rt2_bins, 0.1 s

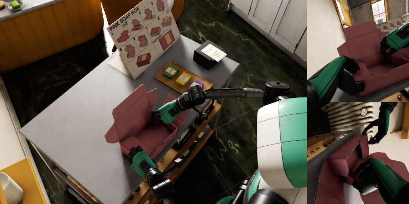R 594 -107 812, 66 -6 -75, 2 100 -6, 12, tips 14 32 123, 22 60 126, 1 57 124, -13 54 121, -28 58 109. L 528 78 818, 36 -44 -82, -91 3 -42, 44, tips 15 -17 125, 21 -76 125, 4 -76 125, -12 -79 122, -28 -80 109. Base. Camera 173 475 1904, 36 -47 -81, -80 -60 -1

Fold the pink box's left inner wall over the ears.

0 120 129 142 130 131 126 143 128 124 128 128 132 128 128 130 128 127 132 127 127 131 128 128 128 128 128 128 128 141 129 128 128 128 128 128 128 128 128 128 128 128 128 128 128 128 128 128
